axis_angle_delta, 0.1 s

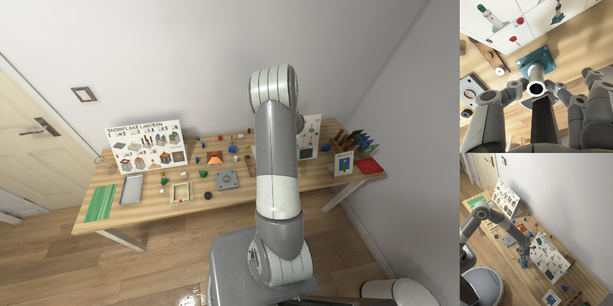R 511 -254 932, 0 0 -100, -53 -85 0, 27, tips 0 -27 175, 30 95 176, 0 24 177, -30 101 174. Camera 15 139 1698, 62 -14 -77, -22 -98 0

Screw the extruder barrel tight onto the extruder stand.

position: 0.0 0.1 0.1; rotation: 0.00 0.00 -1.00 26.5; gripper: 1.3; thumb: 0.0 1.8 -0.6; index: 0.0 0.0 0.0; middle: 0.0 -2.8 -1.2; ring: 0.0 0.0 0.0
